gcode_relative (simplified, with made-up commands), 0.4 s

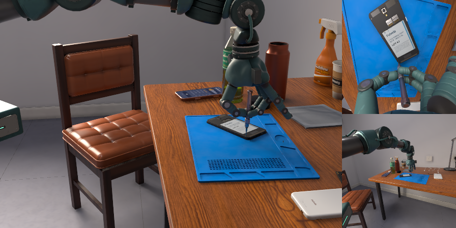R 675 478 64, 6 5 -100, 65 76 8, 0, tips 0 -10 127, 35 104 128, 12 6 129, -12 6 129, -35 90 140. Camera 1051 -299 404, -57 73 -37, 79 61 -1

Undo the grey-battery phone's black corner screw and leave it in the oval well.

G91 G1 X0.8 Y-1.0 Z-0.4 A-0.1 B-0.7 C40.0 S0.4
